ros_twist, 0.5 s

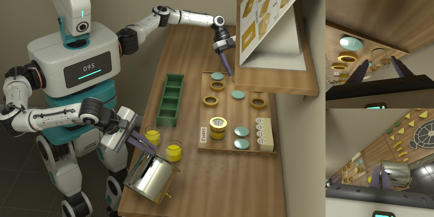R 626 -54 305, 23 62 -75, 20 -79 -59, 6. L 213 768 58, 70 -7 -71, 9 100 0, 86. Base. Camera 1497 -656 1290, -63 47 -61, 61 80 -1

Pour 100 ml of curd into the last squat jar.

right_twist: {linear: {x: 0.000, y: 0.000, z: 0.000}, angular: {x: 0.00, y: 0.00, z: 0.00}}
right_gripper: {position: 0.000}
left_twist: {linear: {x: 0.032, y: -0.001, z: -0.040}, angular: {x: 0.00, y: 0.00, z: 0.00}}
left_gripper: {position: 0.086}
cmd_vel: {linear: {x: 0.000, y: 0.000}, angular: {z: 0.000}}
